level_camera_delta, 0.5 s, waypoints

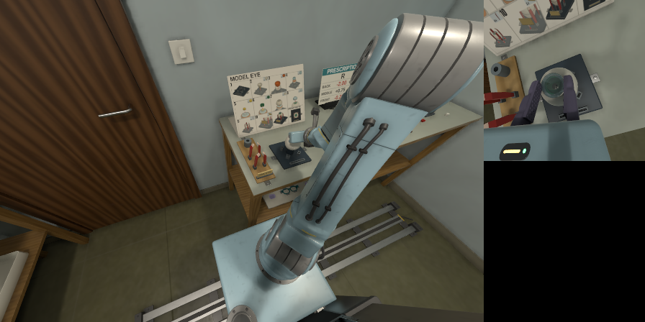R 254 477 533, -13 63 76, 99 1 16, 36. Base. Camera 602, 0 78 63, 100 0 0

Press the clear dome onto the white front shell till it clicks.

R500508500498500499490 B500499500
